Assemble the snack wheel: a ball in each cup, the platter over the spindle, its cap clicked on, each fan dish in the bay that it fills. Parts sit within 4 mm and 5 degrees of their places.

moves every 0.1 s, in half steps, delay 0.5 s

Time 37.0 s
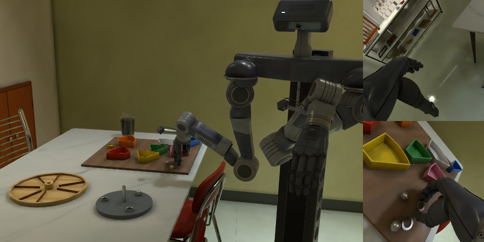C514 R497646662500600500487500599029t515525624i524569625m506569625r490540566l479539560e566635614 L576593482500600500552500585096t515512623i521394624m504394625r488393622l472396602e579595553

Rt500503500i500494499m500496500
Rt500503500i500494500m500501500
Rt500504500i500495500
Rt500504500i500495500
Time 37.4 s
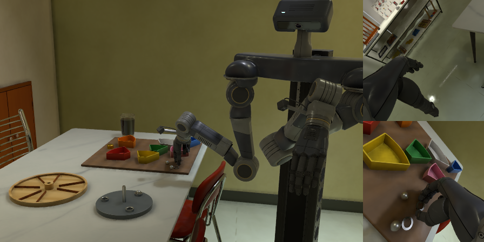C514 R498646662500600500487500599020t515529624i524563626m506565625r490540566l479539560e566635614 L576593482500600500552500585096t515512623i521394624m504394625r488393622l472396602e579595553

Rt500504500i500494499
Rt500504500
Rt500504500i499498499
Rt500504500
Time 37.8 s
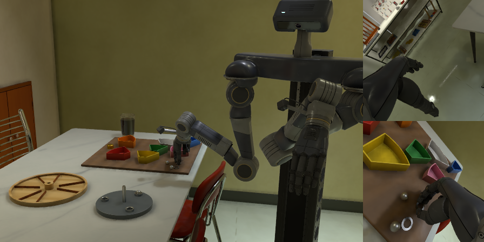C514 R497646662500600500487500599013t515533624i524557626m506564625r490540566l479539560e565635614 L576593482500600499552500585096t515512623i521394624m504394625r488393622l472396602e579595553

Rt500504500
Rt500505500
R504500502t500501499
Rt501505498i499495499m500497499r500500499l500500499
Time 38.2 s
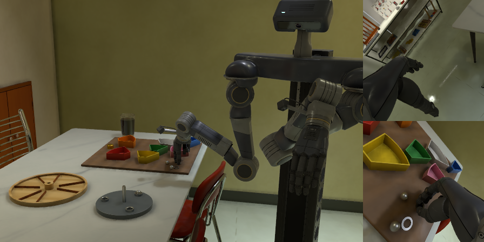C514 R497646662500600500487500599007t515537624i525553626m506565625r490540566l479539560e565635614 L576593482500600500552500585096t515512623i521394624m504394625r488393622l472396602e579595553

Rt501509496i498493498m500495498r500500497l500500497
R504496502t501511496i498493497m500495498
R504490502r500500497
R504480502r500500497l501501498
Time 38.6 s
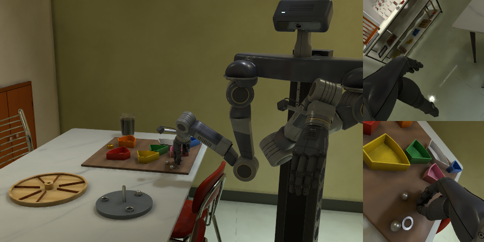C514 R497646662500600500487500599006t515540625i524555626m506565625r490540566l479539560e565635614 L576593482500600500552500585096t515512623i521394624m504394625r488393622l472396602e579595553

R504466500l501501498
R502466500r500500497l501501498
R500476502t501497502i501499501m500501502r500500505l500499504
R500486502t501498502i500498501m500499502
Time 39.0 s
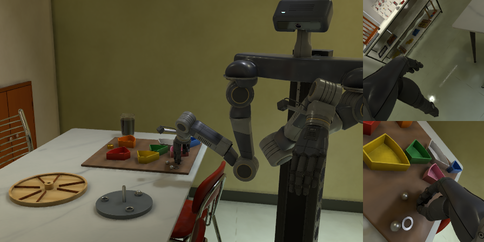C514 R497646662500600500487500599005t515539624i524555626m506565625r490540563l479539557e565635614 L576593482500600500552500585096t515512623i521394624m504394625r488393622l472396602e579595553

Rm500498502
Rm500496500
Rm500495500
Ri500499499m500495500
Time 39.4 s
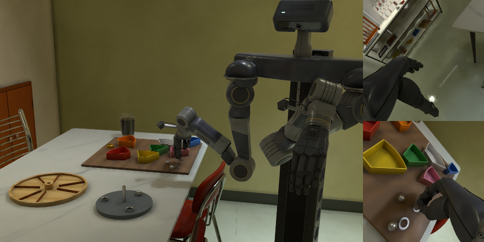C514 R498640662500600500487500599000t514545622i523552625m506560623r490540560l479540555e560635615 L577593482500600500552500585096t515512623i521394624m504394625r488393622l472396602e579595553

Rm500495500
Rm500495500
R504500500t500499500i500501500m500498500
R508504500t500493501i501507501m501506501
